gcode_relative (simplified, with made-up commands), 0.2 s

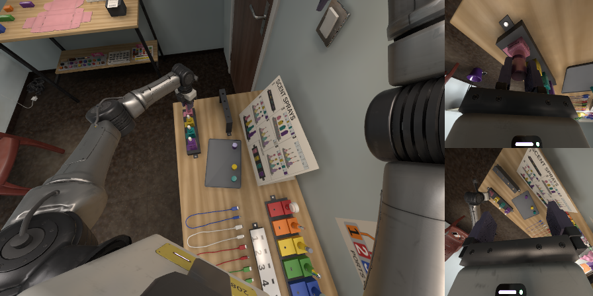R 641 44 592, 22 10 -97, 0 -100 -10, 94. L 594 391 99, -14 3 -99, -19 -98 0, 26. Base. Head 24 69. Camera 212 22 750, 33 15 -93, 40 -91 0

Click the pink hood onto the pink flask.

T2 G91 G1 X0.1 Y0.0 Z-2.5 A-0.1 B0.5 C0.0 S0.5
